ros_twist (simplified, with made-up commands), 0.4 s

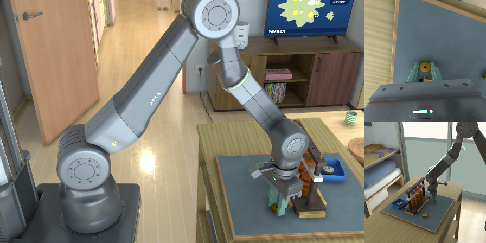R 552 54 828, 0 0 -100, -39 92 0, 27. Base. Camera 285 -685 1534, 1 86 -51, 100 -1 0

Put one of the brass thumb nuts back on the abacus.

twist: {linear: {x: 0.002, y: 0.000, z: 0.142}, angular: {x: 0.00, y: 0.01, z: 0.00}}
gripper: {position: 0.021}
cmd_vel: {linear: {x: 0.000, y: 0.000}, angular: {z: 0.000}}
